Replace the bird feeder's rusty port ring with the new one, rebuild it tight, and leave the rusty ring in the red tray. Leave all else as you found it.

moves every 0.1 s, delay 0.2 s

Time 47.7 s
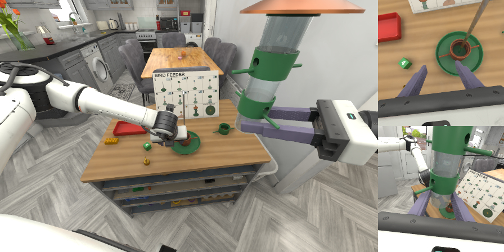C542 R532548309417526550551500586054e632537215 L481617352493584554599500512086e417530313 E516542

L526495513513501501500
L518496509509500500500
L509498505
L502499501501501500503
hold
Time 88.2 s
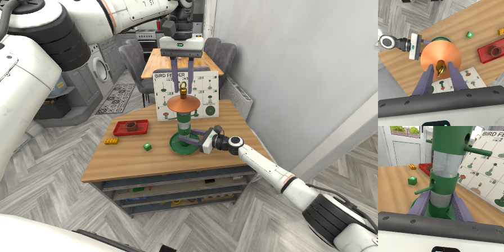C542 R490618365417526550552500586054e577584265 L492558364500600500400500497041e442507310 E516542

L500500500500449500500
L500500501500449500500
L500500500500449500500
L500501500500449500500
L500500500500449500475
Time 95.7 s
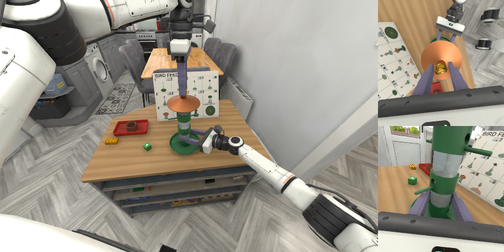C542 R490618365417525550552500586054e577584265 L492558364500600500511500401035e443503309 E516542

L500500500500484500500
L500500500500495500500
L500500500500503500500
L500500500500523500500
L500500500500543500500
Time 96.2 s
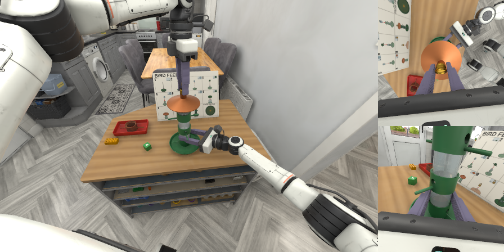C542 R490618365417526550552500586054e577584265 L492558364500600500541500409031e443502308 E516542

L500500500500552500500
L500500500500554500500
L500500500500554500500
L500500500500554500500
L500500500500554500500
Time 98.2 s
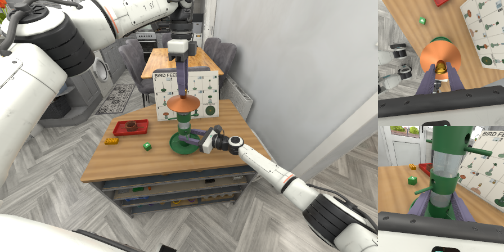C542 R490618365417526550552500586054e577584265 L492558364500600500542500591031e442510312 E516542

L500500500500554500500
L500500501500554500500
L500500501500554500500
L500500501500554500510
L500500501500554500500
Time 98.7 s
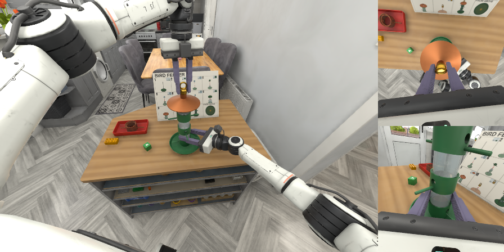C542 R490618365417526550552500586054e577584265 L492558364500600500599500512031e442511312 E516542

L500500500500550500500
L500500500500531500500
L500500501500511500500
L500501500500502500500
L500501500
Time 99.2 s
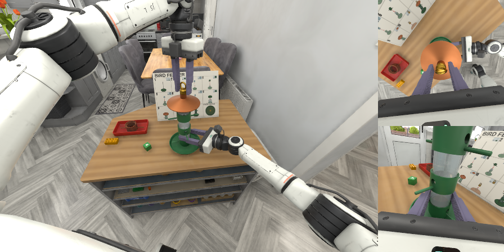C542 R490618365417526550552500586054e577584265 L492558364500600500584500446041e442512312 E516542

hold
hold
hold
L500500500500477500500
L500500500500455500500
L500500500500447500500
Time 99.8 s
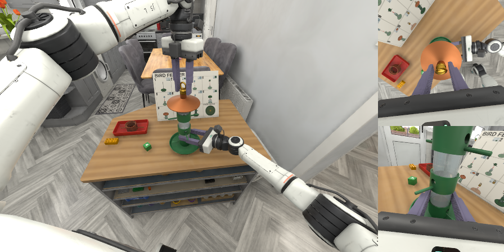C542 R490618365417526550552500586054e577584265 L492559364500600500591500458041e442512312 E516542

L500500500500447500500
L500500500500447500500
L500500500500446500500e500495498
L500500501500446500500
L500500501500446500500
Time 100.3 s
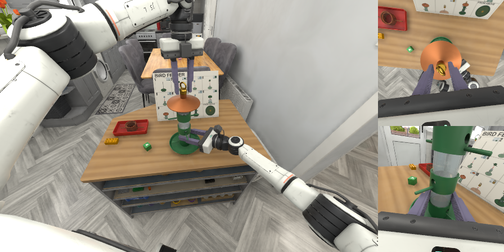C542 R490618365417526550552500586054e577584265 L492559364500600500584500554041e442511312 E516542

L500501500500446500500
L500500500500447500500
L500500500500447499500
L500500500500446499500
L500500500500446500500
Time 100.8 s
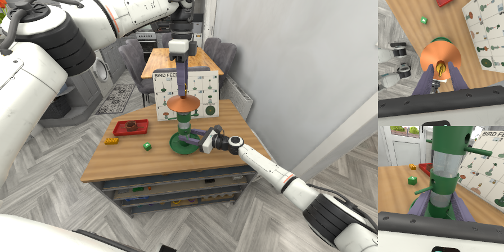C542 R490618365417525550552500586054e577584265 L492558364500600500499500600041e442509311 E516542

L500500500500447500500
L500500500500447500500e500494498
L499500501500446500500
L501500501500446500500
L500501500500446500500
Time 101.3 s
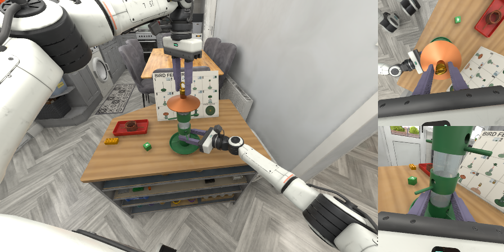C542 R490618365417525550552500586054e577584265 L492558364500600500414500552041e442507311 E516542

L500500500500447500500
L499500500500447500500
L500500500500446500500
L500500500500446500500
L500500501500447500500
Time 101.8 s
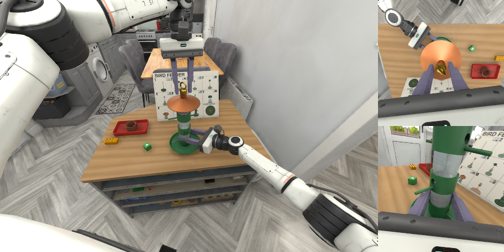C542 R490618365417526550552500586054e577584265 L492559364500600500411500454041e442506310 E516542

L501500500500447500500e503494498
L500500500500446500500
L500500500500446500475
L500501500499446500500
L500500500499450500500
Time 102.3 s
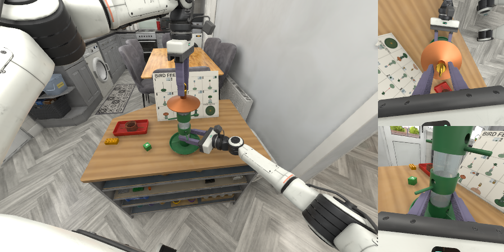C542 R490618365417526550552500586054e577584265 L492559364500600501492501400041e442504309 E516542

L500500500500466500500
L500500500500484500500
L500500501500495500500
L500500500500503500500
L500500500500523500500
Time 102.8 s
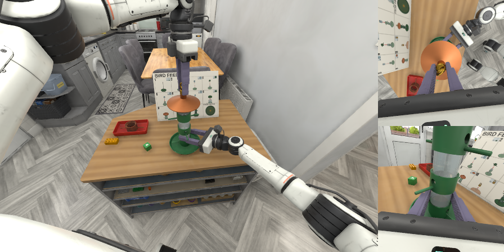C542 R490618365417526550552500586054e577584265 L492559364500600500544500410027e443503308 E516542

L500500500500543500500
L500500500500552500500
L500500500500554500500
L500500500500554500500
L500500500500554500500e499501500
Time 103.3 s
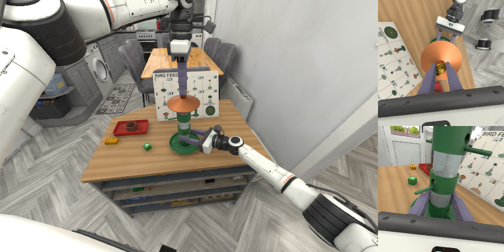C542 R490618365417526550552500586054e577584265 L492559364500600500471500404027e442505309 E516542

L500500500500554500500
L500500500500554500500
L500500500500554500500
L500500500500554500500
L500500500500554500500
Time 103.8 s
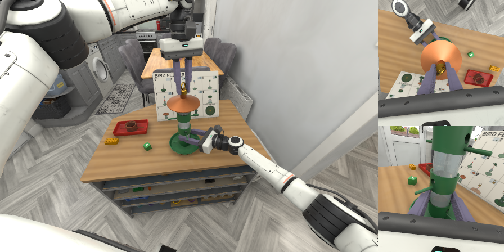C542 R490618365417526550552500586054e577584265 L492559364500600500403500474027e442506310 E516542

L500500500500554500500
L500501500500554500500
L500501500500554500500
L500501500500555500500
L500501500500555500500
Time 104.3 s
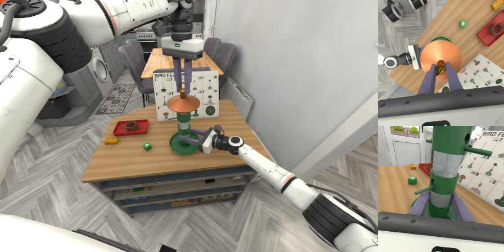C542 R490618365417526550552500586054e577584265 L492559364500600500428500569027e442508311 E516542

L500501500500554500500
L500501500500554500500
L500501500500554500500e500500500
L500501500500554500500
L500501500500554500500
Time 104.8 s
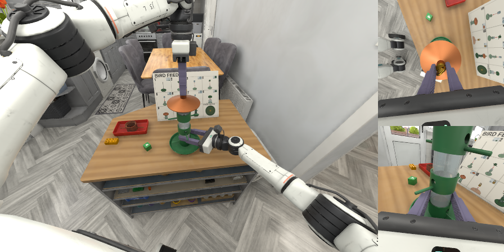C542 R490618365417525550552500586054e577584265 L492559364500600500522500598027e441510312 E516542

L500501500500554500500
L500501500500554500500
L500501500500554500500
L500501500500554500500
L500501501500554500514
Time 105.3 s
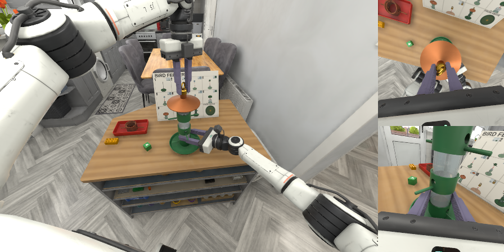C542 R490618365417526550552500586054e577584265 L492559364500600500594500533027e442511312 E516542

L500501501500554500500
L500501500500551500500
L500501500500532500500
L500500501500511500500
hold
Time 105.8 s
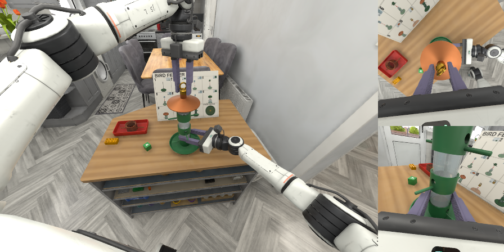C542 R490618365417526550552500586054e577584265 L492559364500600500585500448041e441513313 E516542

hold
hold
L500500500
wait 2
L500500500500477500500
L500500500500454500500
L500500500500446500500e499495498
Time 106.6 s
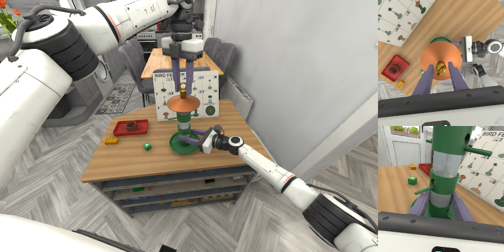C542 R490618365417526550552500586054e577584265 L492559364500600500587500450041e442512313 E516542

L500500501500446500500
L500500500500446500500
L500501500500446500500
L500501500500446500500
L500500500500445500500
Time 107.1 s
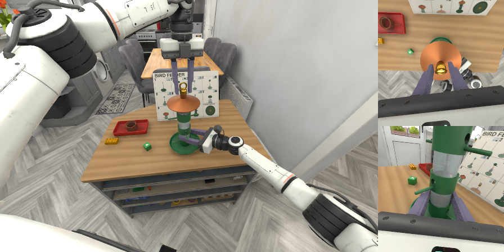C542 R490618365417526550552500586054e577584265 L492559364500600500588500547041e442511312 E516542

L500500500500445500500
L500500501500446499500
L500500501500446499500
L500500500500446500500
L500500500500446500500e500494498
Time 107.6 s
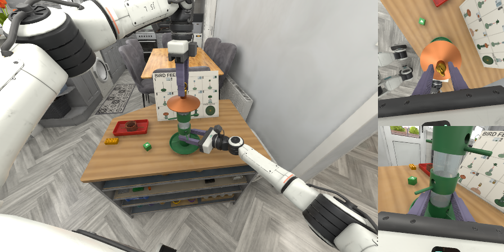C542 R490618365417526550552500586054e577584265 L492559364500600500505500600041e442510312 E516542

L500500500500446500500
L500500500500445500500
L500501500500445500500
L500501500500446500500
L500500501500446500500
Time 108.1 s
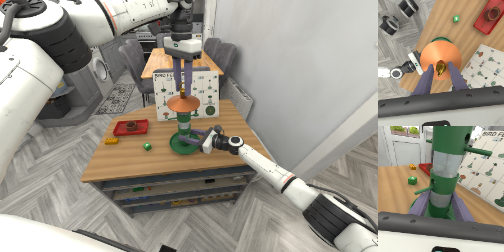C542 R490618365417526550552500586054e577584265 L492559364500600500417500556041e442508311 E516542

L500500501500446500500
L500500500500446500500
L500500500500445500500
L500500500500445500475e501493497
L500500500500446500500
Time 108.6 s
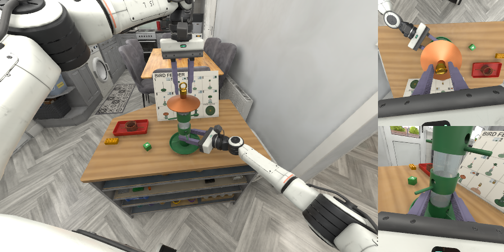C542 R490618365417526550552500586054e577584265 L492559364500600500409500458041e442506310 E516542

L500500500500449500500
L500500500500466500500
L500500500500484500500
hold
hold
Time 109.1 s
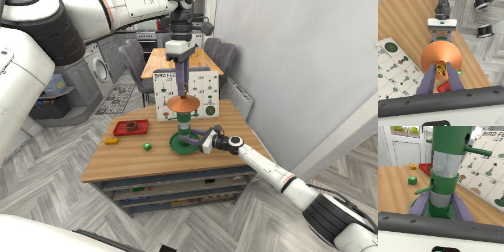C542 R490618365417526550552500586054e577584265 L492559364500600500469500405027e442504309 E516542

L500500500500500500500
L500500500500503500500
L500500500500523500500
L500500500500544500500
L500500500500553500500
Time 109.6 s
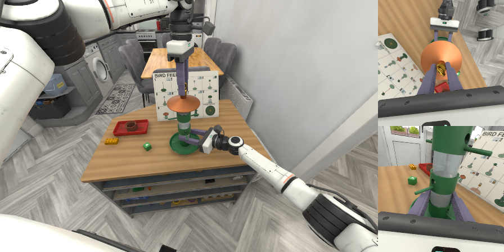C542 R490618365417526550552500586054e577584265 L492559364500600500466500406027e442504309 E516542

L500500500500555500500
L500500500500555500500
L500500500500555500500
L500500500500555500500
L500500500500555500500
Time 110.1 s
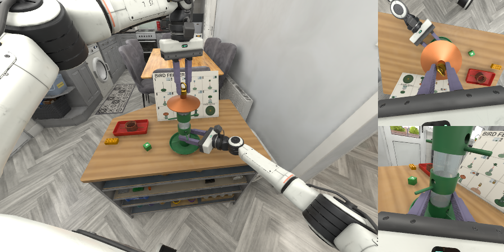C542 R490618365417526550552500586054e577584265 L492559364500600500402500478027e441507310 E516542

L500500500500555500500
L500500500500555500500
L500500500500555500500
L500500500500555500500e501500500
L500500500500555500500
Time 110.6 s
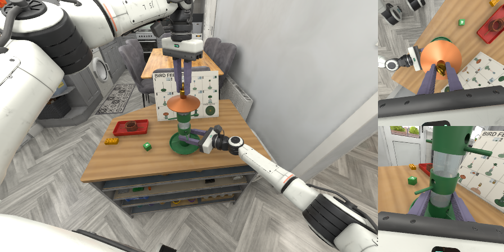C542 R490618365417526550552500586054e577584265 L492559364500600500432500573027e441509311 E516542

L500500500500555500500
L500500500500556500500
L500500500500556500500
L500500500500555500500
L500500500500555500500
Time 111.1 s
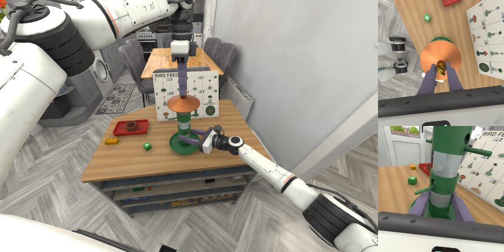C542 R490618365417526550552500586054e577584265 L492559364500600500528500596027e442510312 E516542

L500500500500556500500
L500500500500556500500
L500501500500556500500
L500501501500556500500
L500501500500556500500
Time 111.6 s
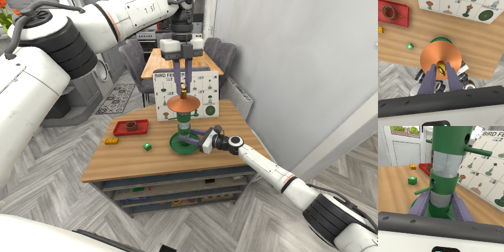C542 R490618365417526550552500586054e577584265 L492559364500600500597500525027e442512312 E516542

L500501500500552500500
L500501500500533500500
hold
L500501500500503500500
hold
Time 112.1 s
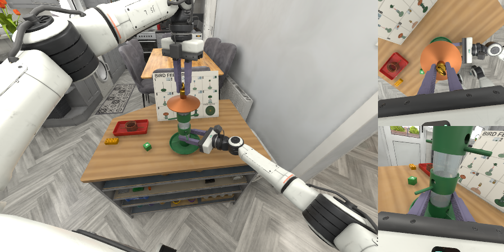C542 R490618365417526550552500586054e577584265 L492559364500600500585500448026e441513313 E516542

R500499500
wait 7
R500499500500500500520 L500501500500501500524
R500500500
hold
hold
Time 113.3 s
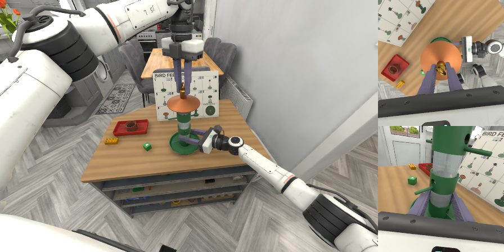C542 R490618365417525550552500585065e577584265 L492559364500600500585500447026e441513313 E516542

L500500501
hold
L500499500500500500503
R504501497 L500494500
R511501493500499500506 L500485500500500500506
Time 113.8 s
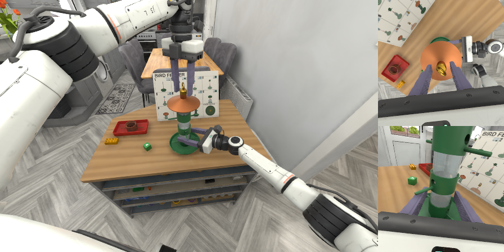C542 R490618365417526550552500585074e577584265 L492559364500600500584500447053e441513313 E516542

R520500488 L499473497
R529498483500500500510 L497462492
R534496479 L491468482
R535493478e535496479 L484484470e462487495
R533490480e533493480 L478496463e449489493
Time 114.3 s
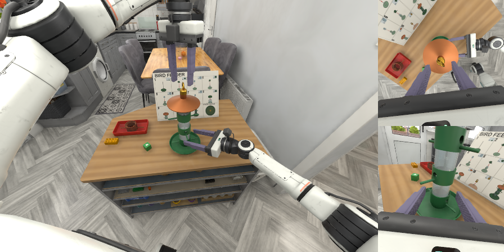C542 R502618358417526550552500585084e590585258 L491545360500600500584500446059e442506310 E516542

R531485481e531491481 L476500458e449489488
R528482482 L478501459e456493487
R522483487 L483501467
R514488492 L488501479
L494501490
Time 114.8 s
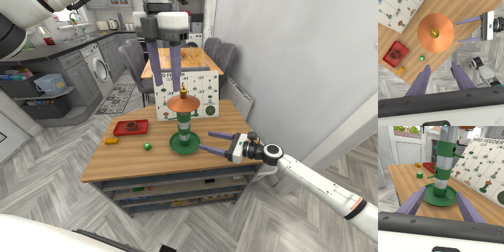C542 R518610348418526550552500585084e606580247 L480544340500600501584501446059e418502305 E516542

R501499499
hold
hold
hold
hold
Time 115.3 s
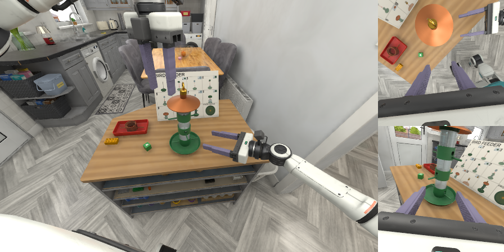C542 R520608347417526550552500586084e607579246 L478544337500600500585500447059e416502304 E516542

R500501500
hold
hold
hold
hold
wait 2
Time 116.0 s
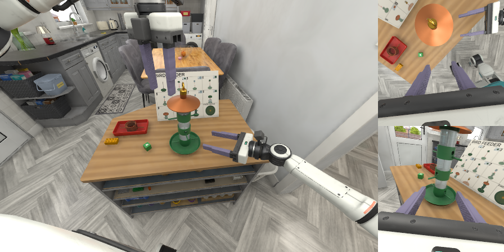C542 R520609347417526550552500586084e607579246 L478544337500600500585500447059e416502304 E516542

hold
hold
hold
hold
hold
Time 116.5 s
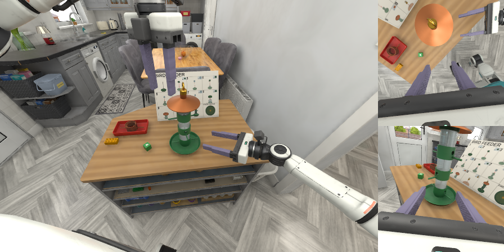C542 R520609347417526550552500586084e607579246 L478544337500600500584500447059e416502304 E516542

done
